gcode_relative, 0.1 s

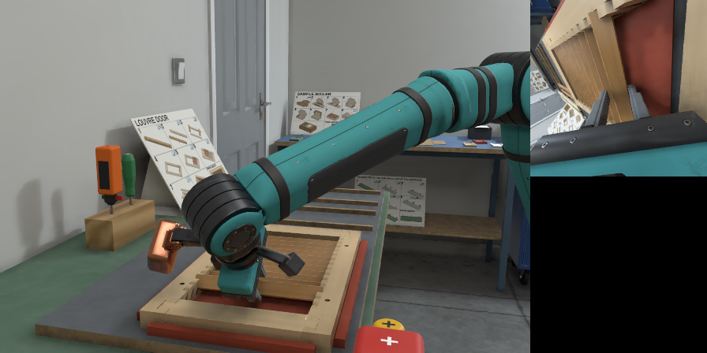R 738 259 49, -13 -69 -71, 13 70 -70, 33. Camera 662 1038 387, 8 -98 -20, -100 -8 0

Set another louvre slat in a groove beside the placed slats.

G91 G1 X-0.2 Y1.1 Z2.3 A0.0 B0.0 C0.0 S39.8
